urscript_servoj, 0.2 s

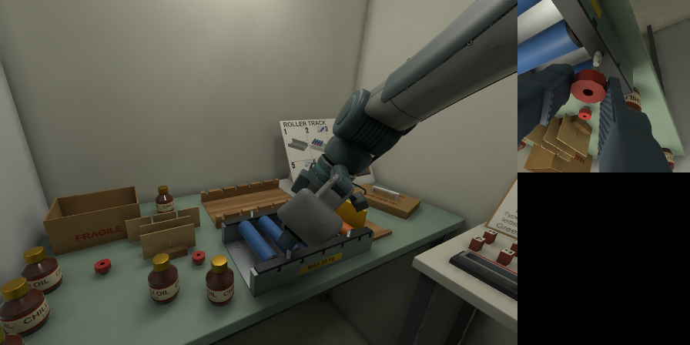R joints 20 -16 138 29 51 -81, 353 -17 107, 29 29 -91, -70 71 0, 29. Torso joints 22. Base. Camera 60 212 377, 82 -46 -34, -48 -88 3
servoj([0.3450, -0.2781, 2.4038, 0.5021, 0.8908, -1.4222])
rq_move(174)
set_torso([0.022])
set_base([0.000, 0.000, 0.0000])

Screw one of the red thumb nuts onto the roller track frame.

servoj([0.3422, -0.2768, 2.4047, 0.4959, 0.8848, -1.4152])
rq_move(204)
set_base([0.000, 0.000, -0.0002])
